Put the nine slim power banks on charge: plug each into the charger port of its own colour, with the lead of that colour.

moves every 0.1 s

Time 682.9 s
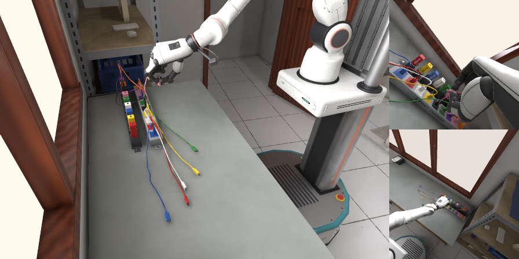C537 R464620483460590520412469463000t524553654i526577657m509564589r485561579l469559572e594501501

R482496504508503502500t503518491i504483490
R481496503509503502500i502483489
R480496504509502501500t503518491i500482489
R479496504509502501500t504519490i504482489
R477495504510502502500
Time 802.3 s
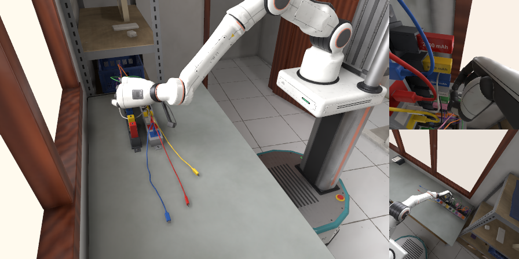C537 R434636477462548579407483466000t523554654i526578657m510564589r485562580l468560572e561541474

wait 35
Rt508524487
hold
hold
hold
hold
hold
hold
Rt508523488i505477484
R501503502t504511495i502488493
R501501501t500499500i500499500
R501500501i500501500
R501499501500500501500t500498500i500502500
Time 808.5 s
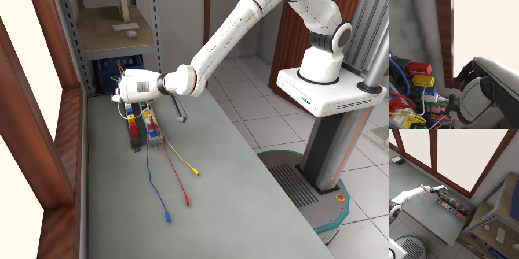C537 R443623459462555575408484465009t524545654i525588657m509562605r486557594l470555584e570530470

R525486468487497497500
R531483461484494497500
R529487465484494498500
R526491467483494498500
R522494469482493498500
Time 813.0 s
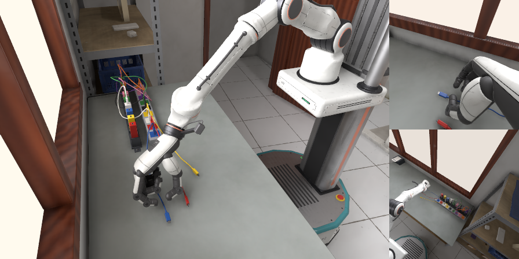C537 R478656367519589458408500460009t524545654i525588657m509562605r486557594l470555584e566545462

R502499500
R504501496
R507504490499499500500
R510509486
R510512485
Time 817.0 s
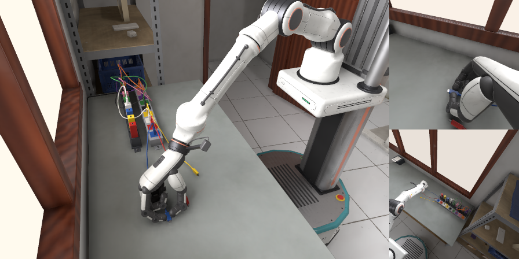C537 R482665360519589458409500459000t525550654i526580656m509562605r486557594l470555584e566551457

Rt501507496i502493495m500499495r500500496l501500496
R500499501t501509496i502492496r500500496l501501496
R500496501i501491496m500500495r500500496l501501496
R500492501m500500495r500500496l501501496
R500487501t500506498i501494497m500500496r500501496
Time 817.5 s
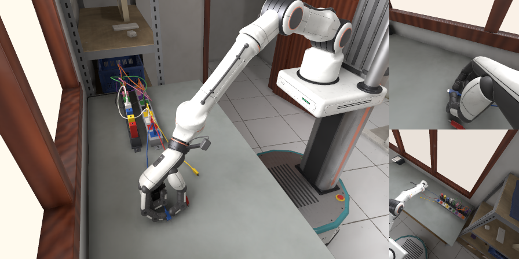C537 R482663360519589458409500459000t525551654i526579656m509561597r486557587l470557578e566551457

R501485501t500503499i501496499m500500496r500501496l500501497
R501482501m500500496r500501496l500501497
R501481501m500500496r500501496l500501497
R501486502t501505498i501495497m500501497l500501497
Ri500496498m500502498r499502498
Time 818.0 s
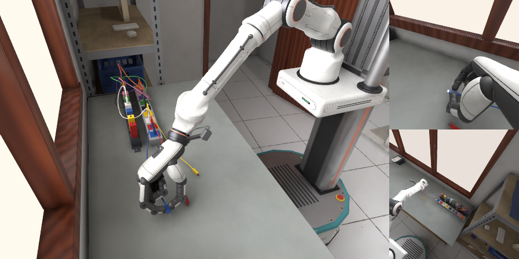C537 R482656360519589458409500459000t525551654i526579657m509562591r486558581l469559573e568546459

Rm500502498r499502498l500501499
Rm500502498
Ri501495498r500502499
R501497501
R503492502500498500500
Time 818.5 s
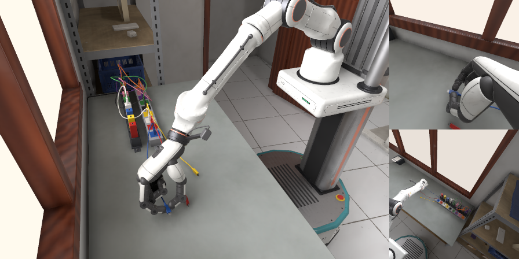C537 R482655360519589458409500459000t525551654i526579657m509564589r486561580l469559572e568546459

R506482505499496499500
R510468509498494499500
R513456511498492499500i501495497
R515452512498490499500t501507498i501494497
R516453514497490498500t501508497i501493496
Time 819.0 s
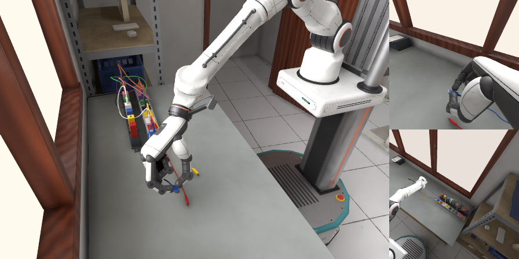C537 R489636365526587458415499447000t525551655i526579657m509564589r486561580l469559572e571534465

R519455516497489498500t501509497i502492496
R522459520498489499500t501510496i502491495
R527466525499488499500t501511495i502490494
R532472529500487498500
R534478532501487498500
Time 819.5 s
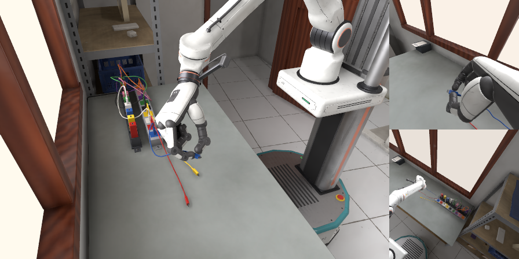C537 R503618377535586462428499431000t525551655i526579657m509564589r486561580l469559572e579518475

R535482533502487499500
R535484533501487500500
R535485534500487500500
R534487537501488500500
R531490540501488500500
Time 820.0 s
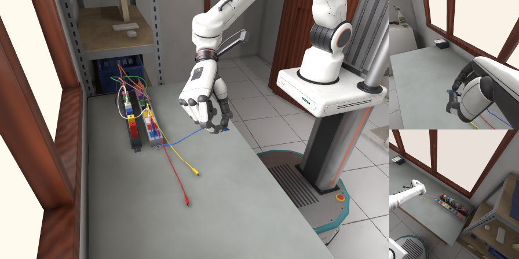C537 R522610396540587471444498417000t525551655i526579657m509564589r486561580l469559572e590507485

R528495543500488500500
R524500545499488500500
R521504547499489500500
R519506548499489500500
R519507548499489501500
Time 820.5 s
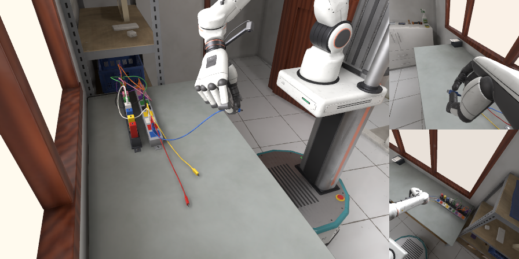C537 R533611417542587476459495409000t525551655i526579657m509564589r486561580l469559572e595501495

R518507549499490501500
R517508549499490501500
R514511550498491502500
R509514549498493502500
R504517549498494502500
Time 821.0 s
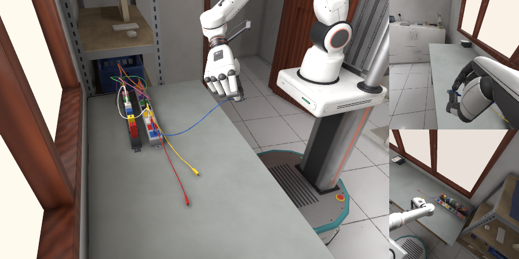C537 R541617446541589478475488404000t525551655i526579657m509564589r486561580l469559572e596500503

R500520548499496502500
R497522547499497503500
R496522546498498503500
R496519541499499503500
R497513528500499502500
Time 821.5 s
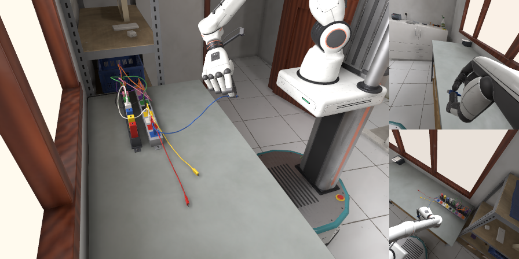C537 R539628469537590475479482404000t525551655i526579657m509564589r486561580l469559572e589503511

R499507516500499501500
R500503507t502510495i501491495
Rt502507497i501494497
Rt501505498i500496498
Ri501496498
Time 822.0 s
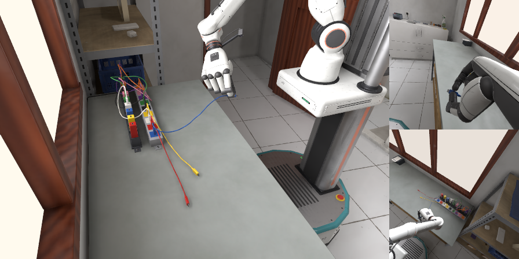C537 R539630471537590476479482404000t526551655i526579657m509564589r486561580l469559572e587504513

hold
hold
R500505501t500504498i500497498m500500501
R498513503500500501500t500503498m500499502r499499501l501499501
R494528506499500501500i500498499m500499504r500499503l501499503
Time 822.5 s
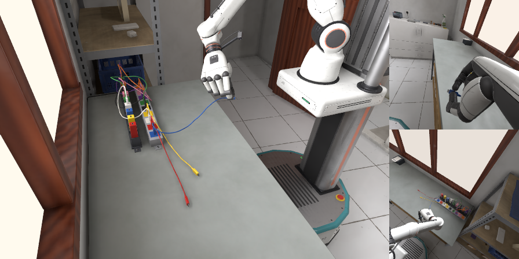C537 R538632472536590476480482404000t525551655i526579657m509564590r486561580l469559572e585506513

R491542509t500502499m500499504r500499504l501499503
R488549513498500500500m500499504r500499503l501499503
R487546519498500501500m500499503r500499502
R484535529497499501500l500499502
R481525539496499502500t501503499
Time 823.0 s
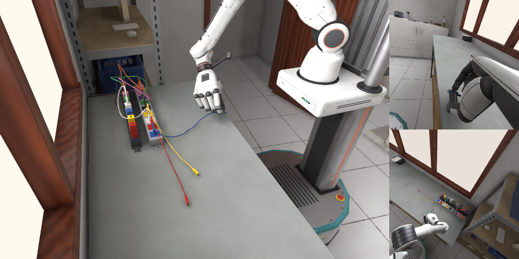C537 R530656483537588471481477405000t525551655i526579657m509562595r486559585l469557577e567523521

R479513545495499502500i501497499
R480505548495499502500l501501499
R480501549496499502500m500501500
R480501549496499502500r500500499
R480501548496499501500
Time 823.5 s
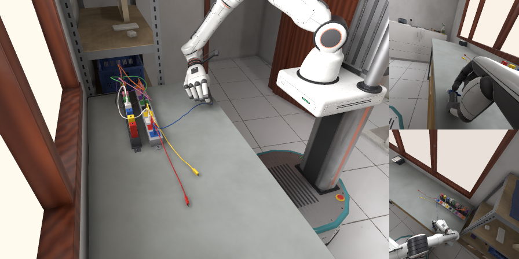C537 R518659508534586463483466407000t525551655i526579657m509563595r486559584l470558576e560538536

R481501547496499501500
R486501534
R493500519499499500500
R498499506
Ri500497498r500500501l500500501
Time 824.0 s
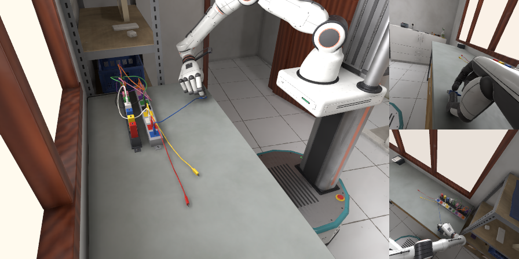C537 R513660521534585459484463409000t525551655i526579658m509563595r486559584l470558576e558549545

Rm500500501
R501498500
Rl501499501
hold
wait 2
R501499497498501501500
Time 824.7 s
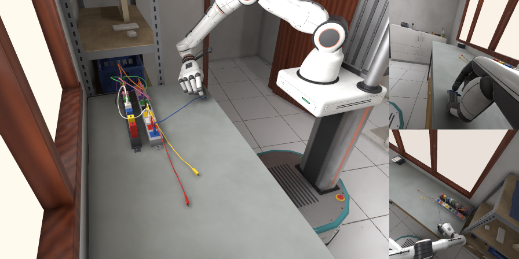C537 R513660521534585460484463408000t525551655i526579657m509563596r486559585l470557578e558548545

R502499494495502502500
R503500488491503504500
R503500483487505506500
R504500481485506506500
R504500482485506506500
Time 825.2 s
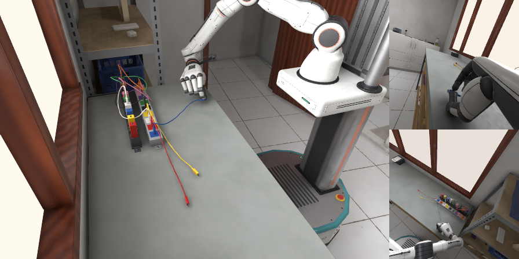C537 R513659514524579443482446418000t526552655i526579657m509563596r486559585l470557578e559550547

R504502485488504504500
R503503489492502502500t499501499i500497499
R502504492495501501500t499500500i500499500
Rt499499500i500500499
Rt499497501i500501499
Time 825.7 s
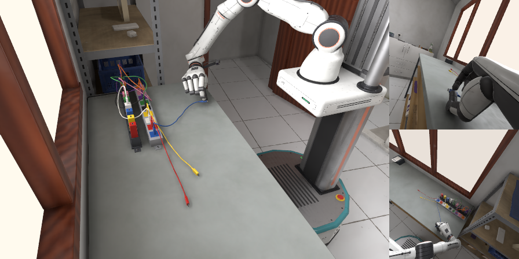C537 R513658510518574435482438424000t527553654i525581658m509563596r486559585l470557578e559551547

Rt499495501i500501499
Rt499494501i500502500
Rt499493501i500502500
Rt499492502
Rt499491503
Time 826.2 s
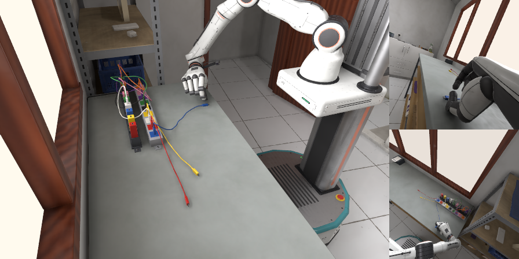C537 R513658509518574435482437424000t527553652i526584657m509563596r486559585l470557578e558551547

Rt499490503
Rt499489504
Rt498488504
R503505498t498488504
Rt498487504
Rt498486504
Rt498484504i500501500
R503503498t496481504i499504499m500500503r500500503l500500502
R503500498498500499500t495480504m500498505l501498504
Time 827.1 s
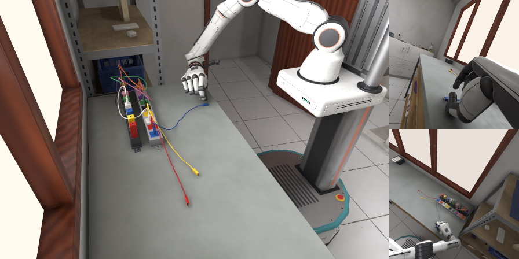C537 R513657509518574435482438424005t527548653i525586657m509562598r486559587l469556579e559551547

R500495498503497498500t495480505m499499507r500500503l501498504
R497491496508493498500t495483504m500499505r499500503l500500502
R494492494511491498500m500500503r499500503l500500502
R494496493512490497500t500507499m500501502r500500503l500500502
R493498493513490497500t502514498r500499502l501500502
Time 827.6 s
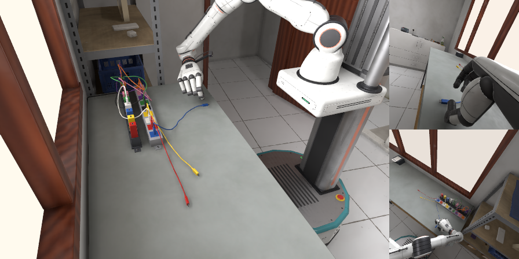C537 R511655508530583453491454412018t522535657i525588657m509561604r486559592l469555584e558546540

R494499493514491497500t503513498r500499502
R494498494515491498500t502508498i500499500m500500501
R494498494515491498500r500499501
R494499494514491498500
R494499493514491498500
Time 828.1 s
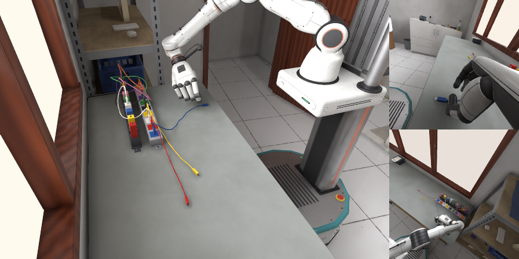C537 R507656506540590483505479402007t524546654i525588657m509561605r486557594l470555584e555544529

R494499493514490498500
R494499494514491499500
R497500496510494499500
R499499497506496500500
hold
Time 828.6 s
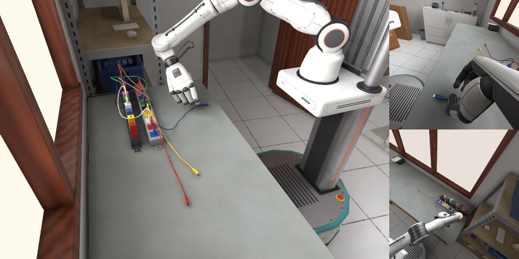C537 R505656505543590505517498402007t524546654i525588657m509561605r486557594l470555584e553545521

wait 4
R501500499
hold
hold
R501499500
hold
R501499501
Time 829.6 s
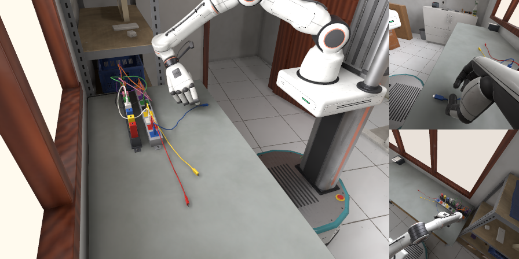C537 R505656505543590505517497402007t524546654i525588657m509561605r486557594l470555584e553544520

R501501506500497502500
R500504512500494504500
R499509518500492506500
R499513521500491506500
R500512514501493505500
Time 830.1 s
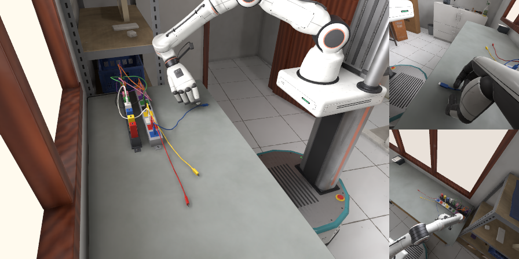C537 R504661513535593510529499404007t524546654i525588657m509561605r486557594l470555584e552545522

R501509505
R501504500
hold
R501499500500500501500
hold
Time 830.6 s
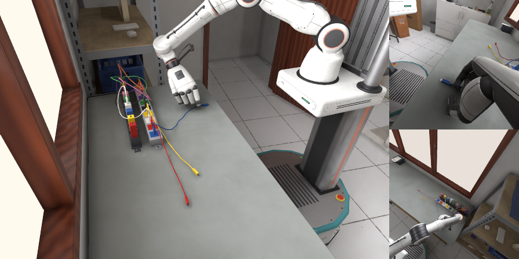C537 R504663514533594511531500405007t524546654i525588657m509561605r486557594l470555584e552546522

hold
hold
R499500499
R498500498
R499501499
hold
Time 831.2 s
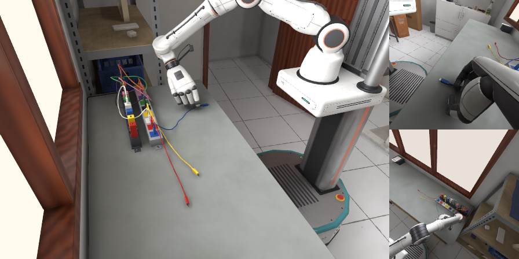C537 R503663513533594511530500405007t524546654i525588657m509561605r486557594l470555584e552547522

R501501500
hold
R501501500
R501501500
R501501500
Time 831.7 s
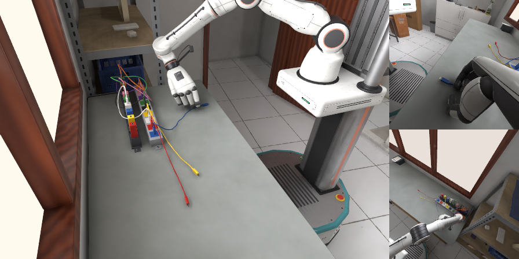C537 R503664513533594511530500405007t524546654i525588657m509561605r486557594l470555584e552547522

R501501500
R501499500
hold
hold
hold
hold
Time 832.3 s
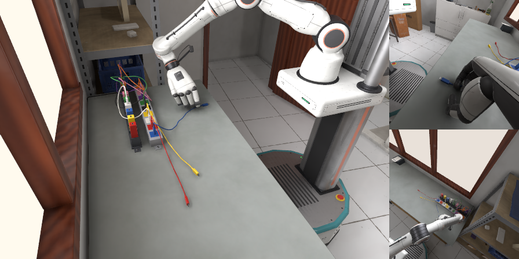C537 R503664513533594511530500405007t524546654i525588657m509561605r486557594l470555584e552547522

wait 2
R501500499
R502500498
R502500497
R502500497
R502500497
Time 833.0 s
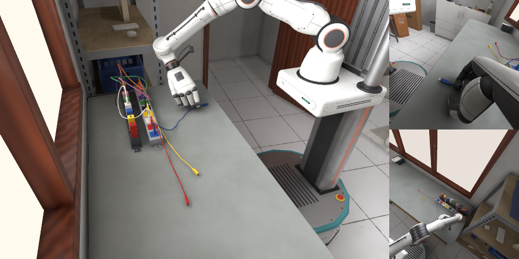C537 R504664512533594511530500405006t524546654i525587656m509561605r486557594l470555584e552547522

R502500497
hold
Ri500502501
hold
Ri499502501
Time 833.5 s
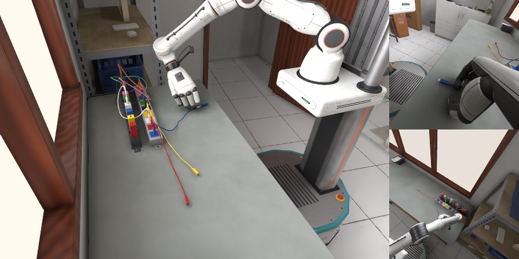C537 R504664512533594511530500405006t524546654i525587656m509561605r486557594l470555584e552546521

hold
R502497500t500496500i499506501
R504491499501500499500t499493500i498511501
R510486497501500498500t500494500i499508500
R522490493502500494500i500502499
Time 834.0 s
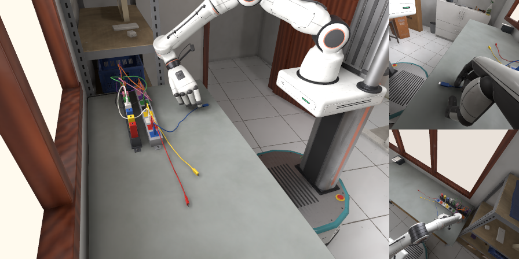C537 R505662511534593511531500405016t524541654i524595657m509561605r486557594l470555584e553544521

R529498492502499492500
R521507495501499494500i500498500
R510509498501500497500
R503506499
hold
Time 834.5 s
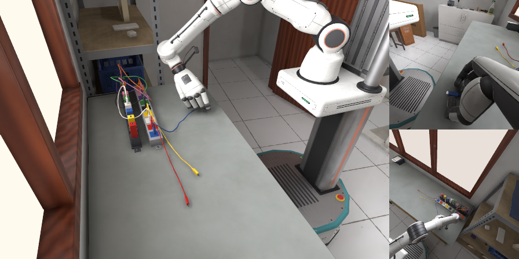C537 R515663509542590514531500405018t524539654i524595657m509561605r486557594l470555584e553543519

R501499500
hold
R501500499499499500500
R502502497495496499500
R503503495493494498500
R503502494
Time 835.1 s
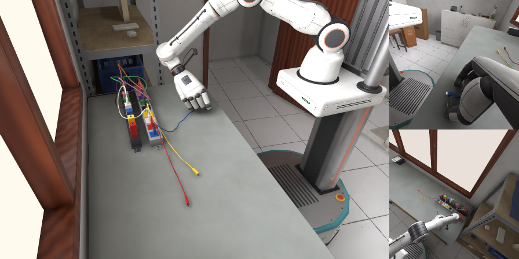C537 R515664507543590511536494407018t524539655i524595657m509561605r486557594l470555584e552546519

R503500495
R504500495
R503499496
R503498495499500500500t499500501
R503497496
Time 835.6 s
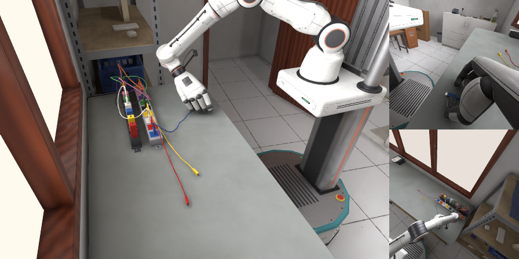C537 R516664505543590510537493407018t524539655i524595657m509561605r486557594l470555584e552545518

R503497496
R502497496
R502498496
R502498497
hold
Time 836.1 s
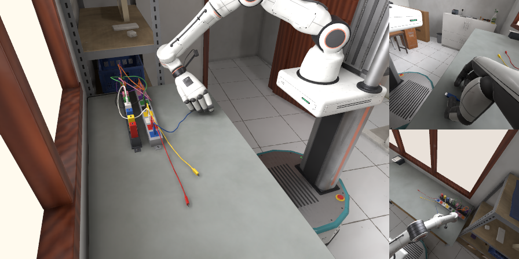C537 R517663503543590510537493407018t524539655i524595657m509561605r486557594l470555584e552544517

hold
hold
R499492500500499500500t500504499i500496500
R495485499500498501500t501505499i501495500
R483485495500496505500i501495500
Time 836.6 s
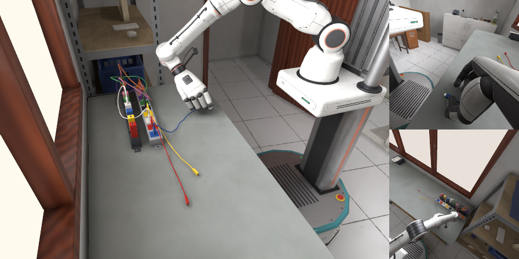C537 R517661503543590510538493408015t524541655i524592657m509561605r486557594l470555584e553542516

R471490492499493508500t500502500i500496500
R464495490499492510500
R463500490499492511500t500502500
R468505491499492510500t500500499i500497499m500500499r500500499l500500499
R474509493499493508500t499500500i500499500m500501500r500501500l500500501
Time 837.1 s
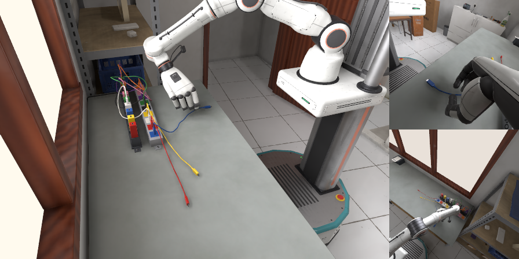C537 R497658498525596513551499414008t525545654i525588657m509561605r486557594l470555584e550548512

R485510496t499500500i500498499r500501500l500501500
R496509499t500501501i500501500r500500501l500500501
R501506500
hold
Rl501500500
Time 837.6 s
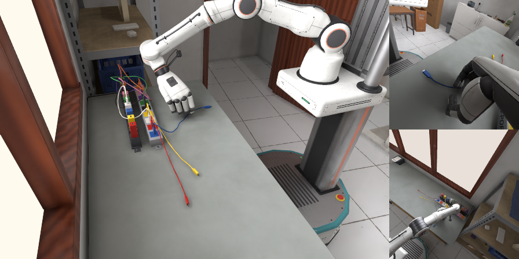C537 R493663497521597514554500416008t524546655i525588657m509562605r486557594l469555585e548553511

hold
hold
R501500501
R500501502
R500502501
R501501500
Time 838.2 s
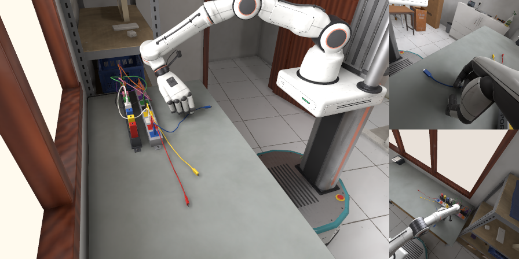C537 R493663497521597514554500416008t524546655i525588657m509562605r486557594l470555585e548554511

R501501500500499500500
R501501500
R501501500
R501501500
R501501500
R501499500
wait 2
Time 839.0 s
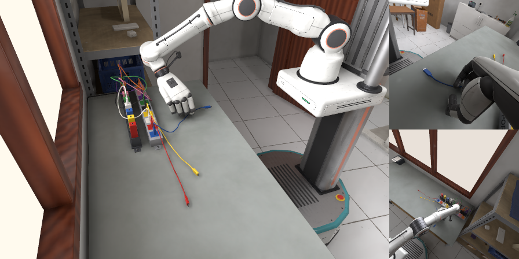C537 R493664497521597514555500416008t524546655i525588656m509562605r486557594l470555585e548554511

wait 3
R501499503i499500501
R501500505
R501500508
R501500509
R502500510i500499500
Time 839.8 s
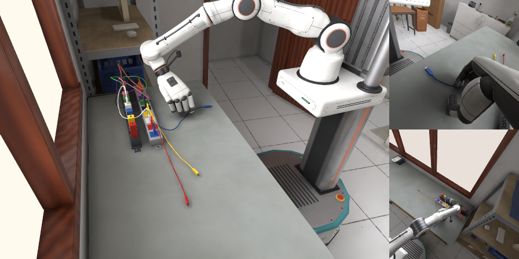C537 R493664500521597513555500416008t524546655i525588657m509562605r486557594l470555585e548554512

R502500509
R501500506
hold
R501500501
hold
hold
